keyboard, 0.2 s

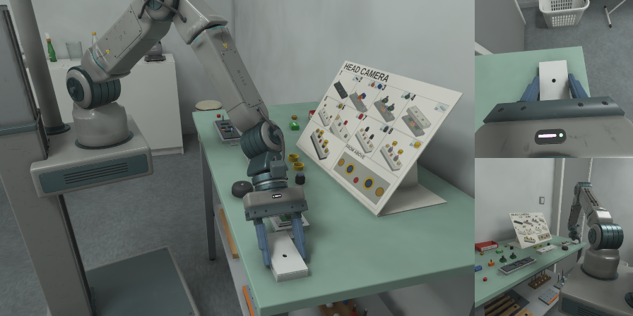R 77 427 479, 14 75 -64, -98 0 -22, 56. Base. Camera 444, -1 43 90, 100 2 0

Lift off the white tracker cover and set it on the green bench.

> d1 z12
